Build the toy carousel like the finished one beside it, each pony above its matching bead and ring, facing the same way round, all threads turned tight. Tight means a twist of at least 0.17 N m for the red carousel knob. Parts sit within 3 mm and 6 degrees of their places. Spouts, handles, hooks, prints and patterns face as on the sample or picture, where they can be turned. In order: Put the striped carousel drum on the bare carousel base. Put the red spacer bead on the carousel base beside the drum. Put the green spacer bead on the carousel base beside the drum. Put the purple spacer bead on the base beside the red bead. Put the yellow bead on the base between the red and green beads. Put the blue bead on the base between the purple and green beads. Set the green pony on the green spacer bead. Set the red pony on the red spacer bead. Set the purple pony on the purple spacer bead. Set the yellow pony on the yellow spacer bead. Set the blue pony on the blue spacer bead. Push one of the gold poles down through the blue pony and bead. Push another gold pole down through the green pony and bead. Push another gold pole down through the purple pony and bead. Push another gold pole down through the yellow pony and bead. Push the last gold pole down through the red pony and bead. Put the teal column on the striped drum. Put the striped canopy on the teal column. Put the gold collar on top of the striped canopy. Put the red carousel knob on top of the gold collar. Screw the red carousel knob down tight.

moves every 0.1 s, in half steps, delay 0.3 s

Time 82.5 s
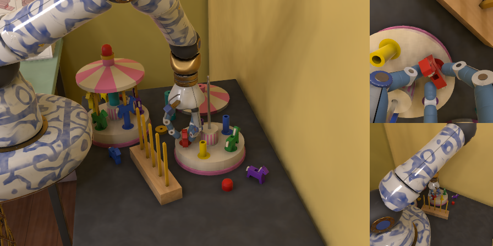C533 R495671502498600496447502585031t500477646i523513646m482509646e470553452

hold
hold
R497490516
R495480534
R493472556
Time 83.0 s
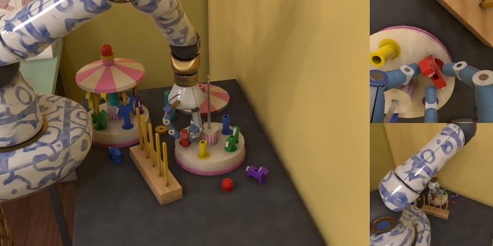C533 R495671502498600496447502585034t500475646i522513646m478512647e470553452

R492466572t500499500m501500500
R493460584502498498500t500502500i497498499m504498499
R494456590502496498500t500501500i499499500m501500500
R500452587502490500500t500502500i497498499m503498499e503506543
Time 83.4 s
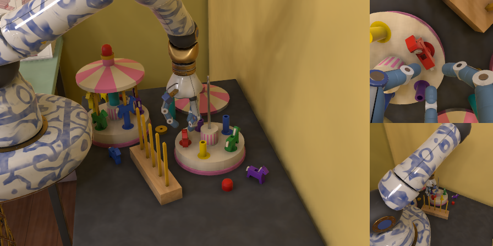C533 R494666512498600496447502585034t500475646i522513646m478512647e469552456

R508448576502480500500t500499501i501500501m499501501e505510533
R519446556502462500500
R529444533502444500500
R542444505504432501500m499501500
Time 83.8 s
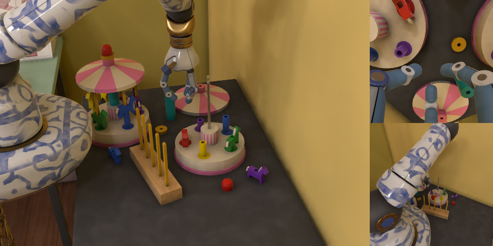C533 R494654533499600498440501580030t500476646i520511646m480511646e469552468

R551446476504424501500
R558450455502424500500
R562454441500428498500e506512448
R561460433500434498500
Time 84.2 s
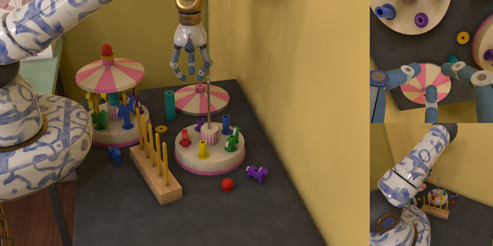C533 R502642535499600499409500541033t500475647i521512647m479512647e470553465

R558470432502442500500
R548492443500452500500
R536520455500464500500
R523552471500478500500
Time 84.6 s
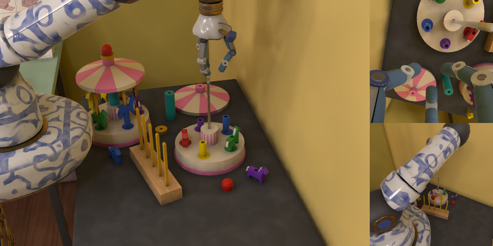C533 R514634522500600500400500497033t500475647i521512647m479513647e471555457

R510578485500490498500
R503590496e519544497
R500586500
R500570500
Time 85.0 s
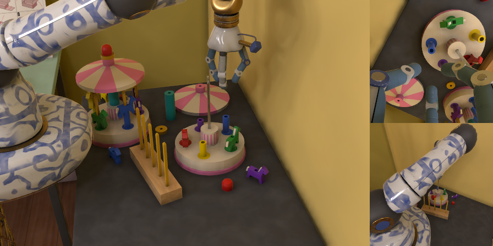C533 R521641514500600500403500474033t500475647i521512647m479513647e473560451

R498548500
R498526500
hold
hold
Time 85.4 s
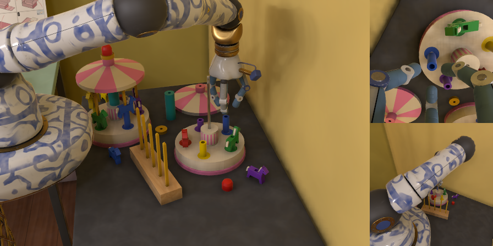C533 R521659514500600500404500473033t500475647i521512647m479513647e477570451

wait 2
R500502500
R500506498
R500508498
R500510500
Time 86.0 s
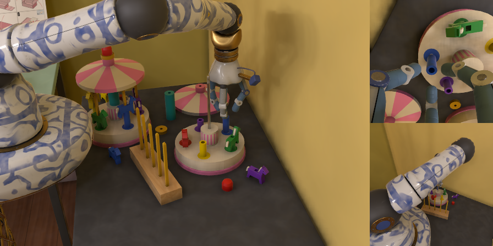C533 R521660514501600500404501473033t500475647i521512647m479513647e477570451

R500518500
R498522500t500504500i497499500m503498500
R500518500t500506500i495498500m504497500
R500514500t500506500m504497500
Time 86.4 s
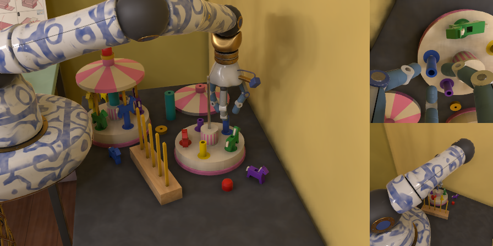C533 R521663513501600500404501473033t500475647i521512647m479513647e478572451

Rt500506500i495497500m505497500
Rt500506500i495497500m505497500
R500500500t500506500i495497500m505497500
Rt500506500i495497500m505497500
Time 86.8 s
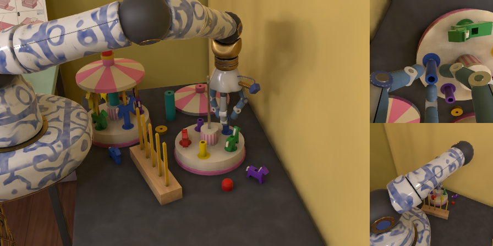C533 R521666513501600500404501473025t500480647i518510647m482510647e478573451

Rt500502499i498499499m502499499
Rt500504498i495497497m505497497
Rt500504497
R500498500
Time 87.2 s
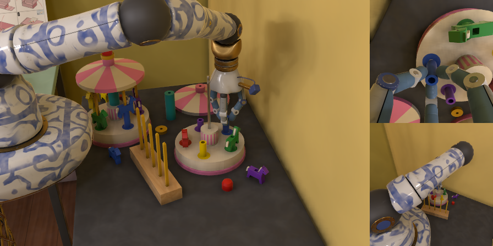C533 R521667513501600500404501473014t500486648i514508648m486508648e478573452

R500496500
R505496497498500502500
R507496495495500503500
R505500497496500501500
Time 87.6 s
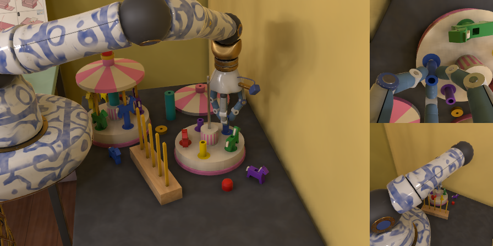C533 R521667513501600500404501473014t500486647i513508647m487508647e478573452

R502504498
hold
Rt500503499i497498498m503498498
Rt500501500i499499500m501499500
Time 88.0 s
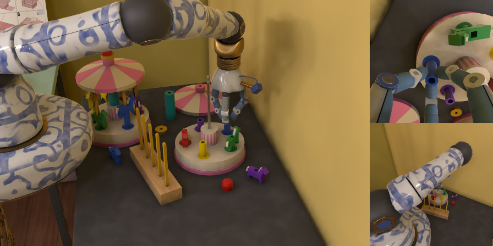C533 R522666513500600497404499473014t500486647i513508647m487508647e479574453

Rt500499500i501500500m499500500
Rt500499500i501501500m499501500
Rt500498500i502501500m498501500
Rt500497500i502501500m498501500
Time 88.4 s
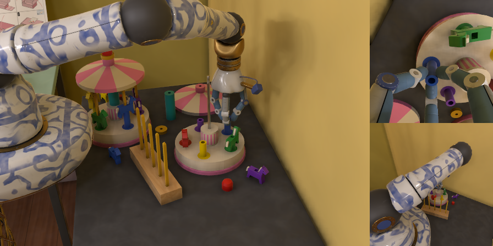C533 R522667513500600497404499473015t500486647i514508647m486508647e479574453

Rt500494500i505503500m495503500
Rt500493500i505503500
hold
hold
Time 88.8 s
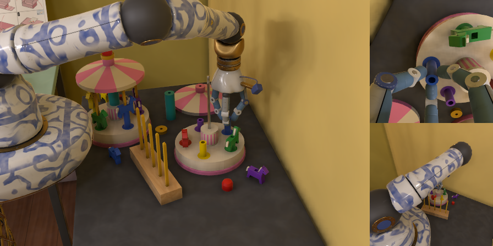C533 R522667513500600497404499473020t500483647i516509647m484509647e479574453

hold
hold
hold
hold
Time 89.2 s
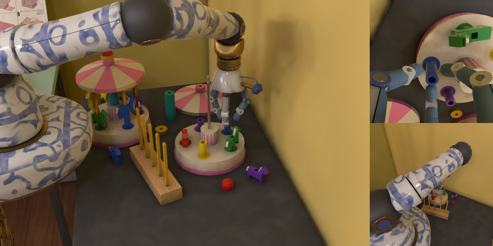C533 R522667513500600497404499473030t500477647i520512647m480511647e479574453

R498484500
R500468498t500499500i501501500m498501500e495486493
R503454496500504500500t500494500i505503500m494503500e493482491
R507446493500510500500
R513450484500522500500
R519462473500540500500
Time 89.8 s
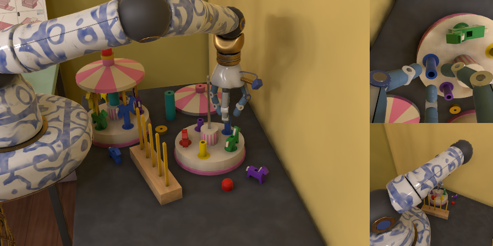C533 R523660512500600497403499474034t500475647i521513647m478512647e478571452

R519482456502558498500
R513498447502572498500
R496510447500574498500e487488466
R486518451500568498500e485486465
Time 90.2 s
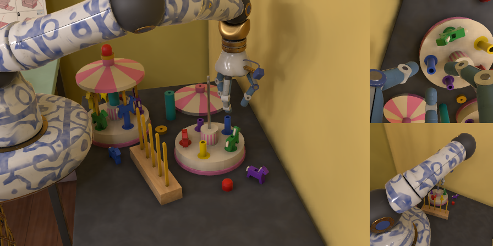C533 R526652506500600499400500504042t500471647i525515647m474514647e475565449

R480520460502552500500
R480520472502538500500
R490512488500518500500
R497504495
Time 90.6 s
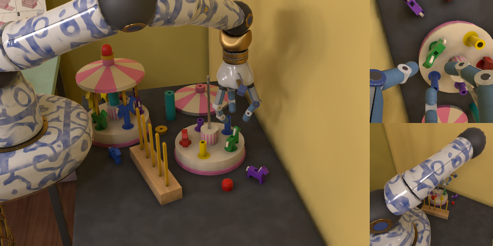C533 R524656495500600500414500552043t500471647i525515647m474514647e472562442

R500500500500500500500
hold
hold
R498502500
R498508500
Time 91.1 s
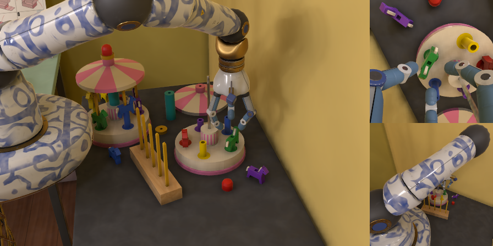C533 R523657494501600500419501559043t500471647i525515647m474514647e471561440

R500516500
R500524500
R500534500500498500500
R500542500t500504499i496498499m503499499
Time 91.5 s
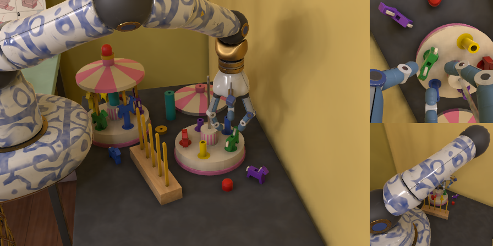C533 R522659494501600500419501559043t500471647i525515647m474514647e472562441

R500536500t500507499i495497499m505497499
R498522500m505498500
R498510500t500505500i496497500m504498500
Rt500504500i496497500m504498500
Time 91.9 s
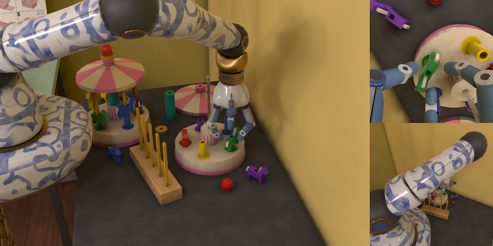C533 R522667494500600500418500558037t500474647i523514647m476514646e474566441

R500500500t500504500m504497500
Rt500504500i496498500m504498500
Rt500504500i496498500m504498500
Rt500499500i496498500m504498500
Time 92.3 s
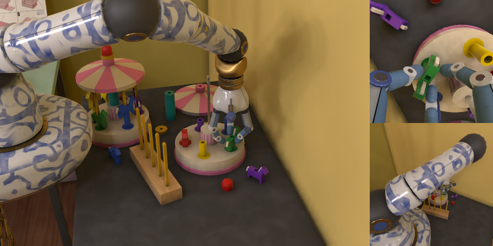C533 R522669494501600500418501558026t500480646i518510646m481511646e474567442

Rt500499500i501500500m504497500
R500498500i501500500m505497500
R500496500m505497500
R498496502498498500500t500503499i496497499m502498499
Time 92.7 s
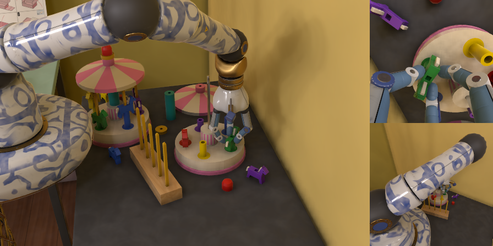C533 R522669494501600500418501558021t500481647i515510647m484510647e474567442

R495500503t500504498i495497498m501498498
R497502504498498502500t500505498i495497498m501498498
R498504500i498498499
R500502500m501497499
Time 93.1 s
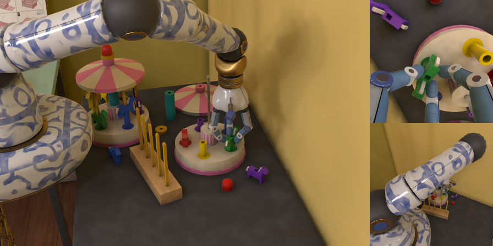C533 R522668494501600499418501557018t500480647i514509646m488508647e474566442

R500500500t500503499i500498500m501498499
Rt500501500i500499500m500499500
Rt500499500i501500500m499500500
Rt500498500i501501500m498501500
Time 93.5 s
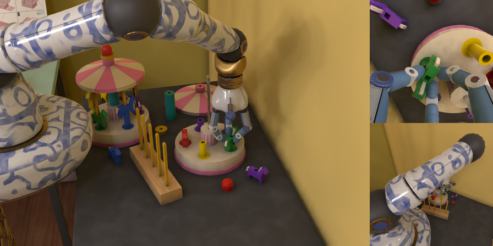C533 R522669494500600498418501557017t500481646i513509646m488508646e474567443

Rt500498500i502501500m498501500
Rt500498500i503502500m497502500
Rt500495500i506503500m493504500
Rt500496500i506503500m492504500
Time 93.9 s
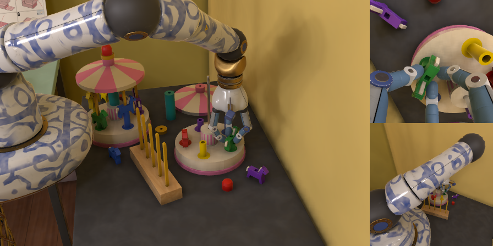C533 R522669494500600498418501557020t500479647i514510646m487509646e474567443

Rt500498500i506502501
hold
hold
Ri501500500
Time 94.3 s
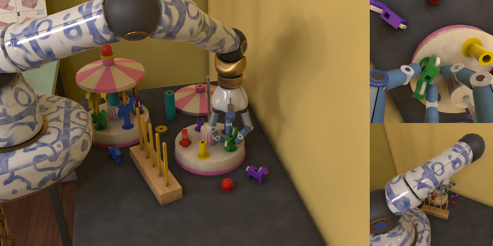C533 R522669494500600498418501557032t500474647i520513646m480512646e474567443

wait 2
R500486500
R500470500
R500454500e489480490
R500444498t500497500i502501500m497501501
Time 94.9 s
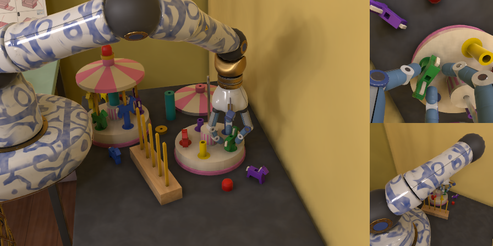C533 R522668494500600498418501557035t500475647i522513647m478513646e474566443

R503444494500496500500t500496500i504502500m496502501
R510450485500492500500t500496500
R521472473500486500500m498501500
R533498461502480500500
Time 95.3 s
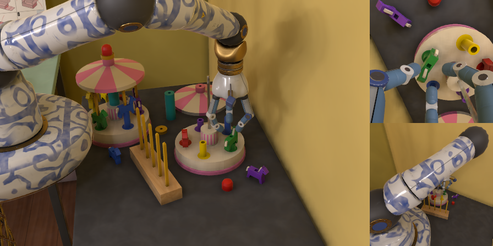C533 R522657494501600498417501556038t500473647i523514647m477514647e471560441

R539526449502474500500
R541544446500472500500
R541554448500474500500
R534556455500476498500e513554482
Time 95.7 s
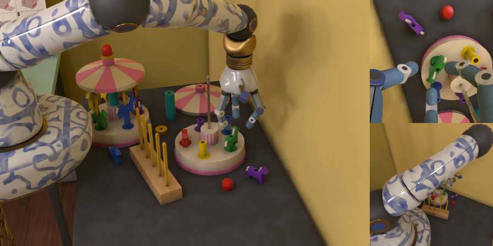C533 R528655485500600500410500543043t500470647i526515647m475515647e471563437

R526548466500480498500
R518532477500488498500
R510516487500494498500
R503504496
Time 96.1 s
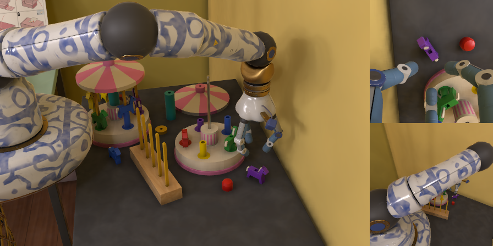C533 R536667475500600500403500526043t500470647i526515647m475515647e474574433

hold
hold
R500502500
R500508500
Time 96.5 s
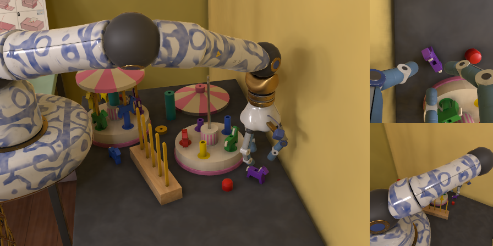C533 R537669474501600500403501523043t500470647i526515647m475515647e474576433

R500516500
R500524500
R500536502
R500542502t500503500i497498500m503498500
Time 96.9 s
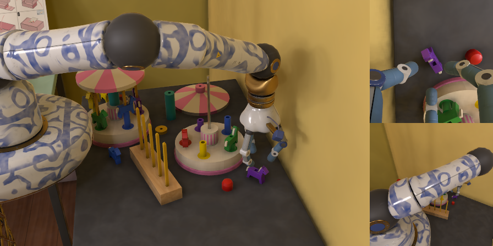C533 R537671474501600500403501523043t500470647i526515647m475515647e474577433

R498536500t500506500i495497500m505497500
R500524498500500500500
Rt500506500i495497500m505497500
R500502500t500506500i495497500m505497500
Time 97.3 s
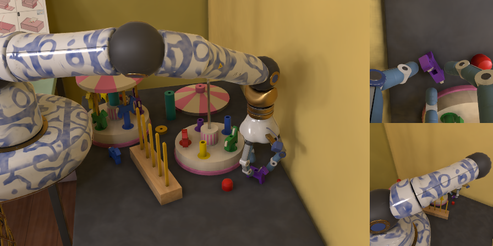C533 R537679474501600500403501523038t500473647i524514647m477514647e476581434

Rt500505500i495497500m505497500
Rt500506500i495497500m505497500
R500500500t500505500i495497500m505497500
Rt500503500i499500500m505497500
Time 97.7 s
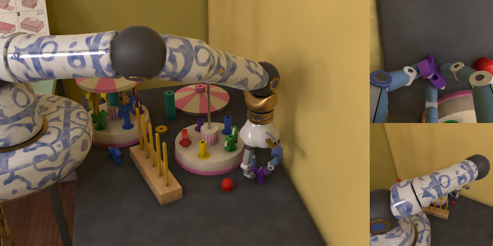C533 R537681474501600500403501523025t500480647i518510647m482510647e476582434

R500498502t500500499m506497499
R499486508500506500500m506497499
R499468516500514500500m506497499
R499450528500524500500t500504499i493496497m504499498
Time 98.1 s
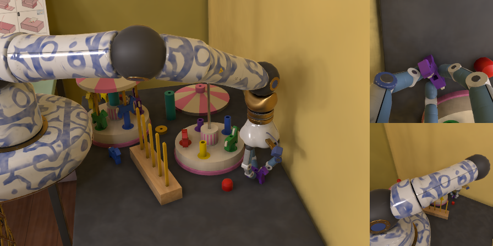C533 R537681474501600500403501523019t500483647i517510648m486507647e476582434

R500436540500534500500m503499498e499466520
R498426550500544500500
R497420558500552502500
R494420562500556502500
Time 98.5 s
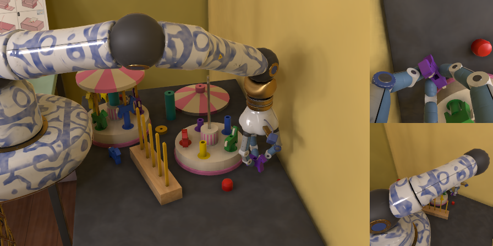C533 R537672479501600500407501536016t500484646i518510648m489505647e476578436

R490422561500560500500
R482424562500566500500
R474428563500572502500e486454538
R464430559502574502500e481452531
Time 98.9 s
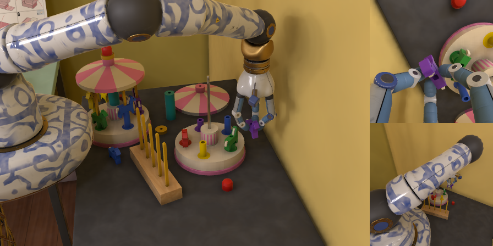C533 R536653493501600500433501574015t500486646i517510648m489504646e474565446

R457430554502576500500e473444528
R446432546500576500500e466438525
R439438539500576502500e460438522
R436458530500570502500e461446516
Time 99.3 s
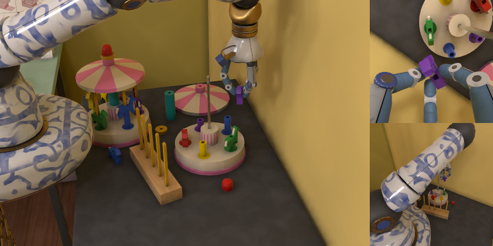C533 R528637507501600500484500599015t500486646i517510648m489504646e470553454

R437480526500566502500
R440514519502558502500
R447546514502550502500
R460572510500538502500
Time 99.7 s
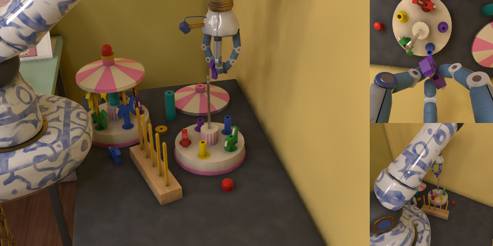C533 R514627514501600500537500593015t500486646i517510648m489504646e461540458

R474586508500524500500
R485588504500512500500
R494582499
R500566500e528534504
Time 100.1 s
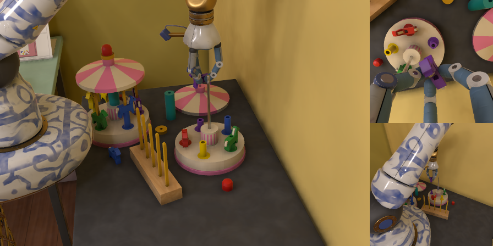C533 R505642517500600500563500578015t500486646i517510648m489504646e461540462

R500546500
R498524498
R500506500
R500500500m503502499
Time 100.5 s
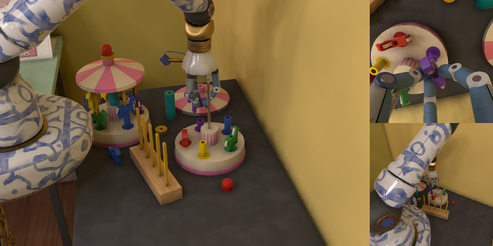C533 R505657517500600500564500577014t500486646i517510648m489504646e466547464

hold
hold
R500504498501500504500
R502508498503500509500
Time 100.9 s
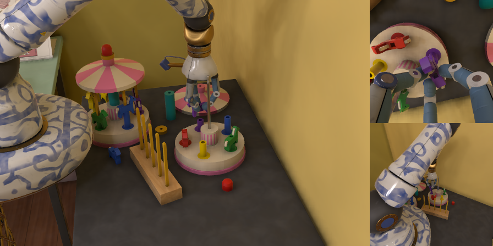C533 R504658517500600500564500577014t500486646i517510648m489504646e466547464

R504512499502498511500
R502516500502498511500
R502522500503498507500
R500526498501500504500
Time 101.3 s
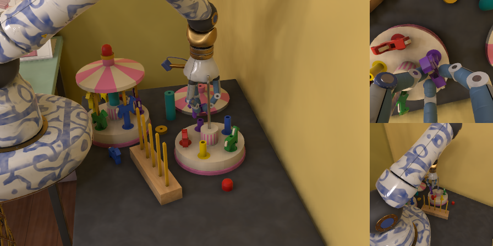C533 R505660517495600501563502577014t500486646i517510648m489504646e469550463

R500522498
R500514500
R500506500
Ri495497498m502502500
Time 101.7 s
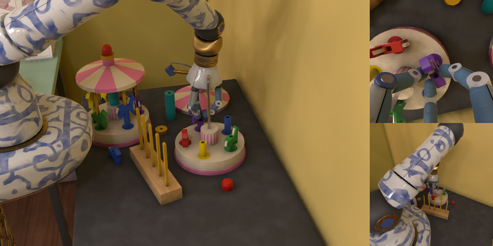C533 R505665516491600502563504577014t500486646i517510648m489504646e471555463

R498500500t500501500i498499499m501501500
Rt500499500i501500500m499500500
Rt500498500i501501500m499501500
Rt500497500i502501500m498501500
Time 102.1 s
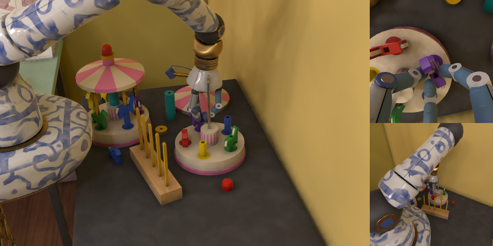C533 R505666516491600502563504577015t500486646i518510648m489504646e472555463

Rt500497500i502501500m497502500
Rt500494500i504502499m493505500
Rt500490500i507504499m489508500
Ri504502499m490507501
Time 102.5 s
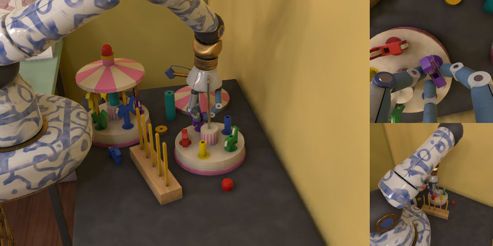C533 R505666516491600502563504577019t500483646i520512648m487505646e472555463

Rt500494501
Rm497503501
Ri499500500
hold
